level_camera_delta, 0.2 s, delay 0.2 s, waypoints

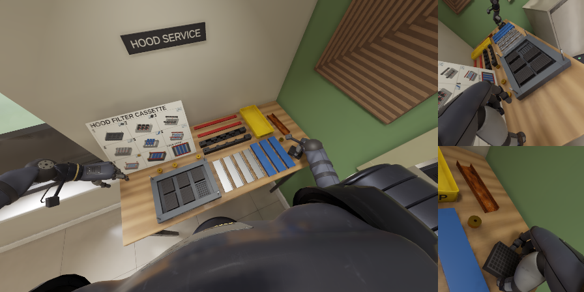R 444 721 416, 0 100 0, 57 0 82, 34, tips 15 12 125, 15 78 125, 6 44 74, -10 40 66, -21 39 59. L -433 610 198, 0 100 0, -93 0 -38, 40, tips 15 -9 124, 15 -84 126, 6 -44 74, -10 -40 66, -21 -39 60. Base. Head -18 58. Camera 748, 0 85 53, 100 0 0

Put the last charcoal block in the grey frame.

R501493500500499500484t500517498i501484498m500500495r500500495l501501496 L501500501501500501499t500500500i500500500m500500500r500500500l500500500 B500500500 E499500
